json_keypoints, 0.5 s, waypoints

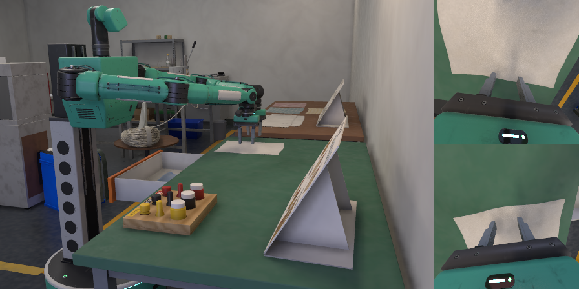R 668 183 853, 0 0 -100, -100 -1 0, 48. L 664 383 853, 0 0 -100, -100 0 0, 48. Base. Camera 1061 -1606 1250, -28 93 -22, 96 28 -2
{"right": {"points": [667.7, 183.6, 973.2, 701.9, 183.4, 853.3, 633.7, 183.0, 853.2]}, "left": {"points": [664.2, 382.8, 972.6, 629.7, 382.8, 852.8, 697.5, 382.8, 852.5]}, "base": [0.0, 0.0, 0.000]}

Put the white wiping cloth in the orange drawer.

{"right": {"points": [665.6, 181.1, 936.1, 700.1, 181.6, 816.2, 631.9, 181.2, 816.0]}, "left": {"points": [663.0, 384.7, 934.0, 628.7, 384.6, 814.1, 696.5, 384.6, 813.9]}, "base": [-0.1, 0.0, 0.000]}
